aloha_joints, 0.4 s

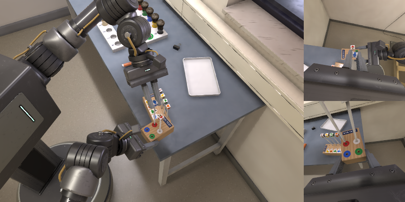R joints 87 -3 -77 102 -60 -33 -59, 487 212 169, 39 69 -62, 87 -50 0, 60. L joints 132 56 -92 123 -71 18 -51, 489 251 327, 45 -38 -81, -65 -76 0, 14. Torso joints 568. Camera 638 -81 892, -23 49 -84, 91 42 0
[2.307, 0.970, -1.607, 2.153, -1.246, 0.322, -0.898, 0.12, 1.525, -0.058, -1.352, 1.772, -1.053, -0.583, -1.029, 0.54, 0.568]

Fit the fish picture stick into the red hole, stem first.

[2.292, 0.976, -1.610, 2.157, -1.239, 0.315, -0.899, 0.00, 1.525, -0.057, -1.352, 1.775, -1.051, -0.585, -1.029, 0.45, 0.568]
